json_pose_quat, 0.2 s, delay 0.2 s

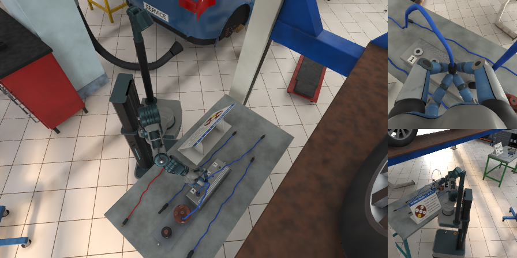R 349 -419 134, 69 -7 -72, -56 -69 -47, 15, tips 0 -23 156, 24 0 157, 0 11 151, -10 0 151. Base. Camera 264 -809 1363, 1 52 -86, 100 6 4
{"arm": {"position": [0.349, -0.419, 0.134], "rotation": [0.117, -0.848, 0.377, -0.354], "gripper": 0.015, "thumb": [0.000, -0.023, 0.156], "index": [0.024, 0.000, 0.157], "middle": [0.000, 0.011, 0.151], "ring": [-0.010, 0.000, 0.151]}, "base": [0.000, 0.000, 0.000]}

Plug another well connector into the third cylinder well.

{"arm": {"rotation": [0.118, -0.848, 0.377, -0.354], "gripper": 0.000, "thumb": [0.000, -0.011, 0.151], "index": [0.005, 0.000, 0.148], "middle": [0.000, 0.007, 0.149], "ring": [-0.006, 0.000, 0.149]}}
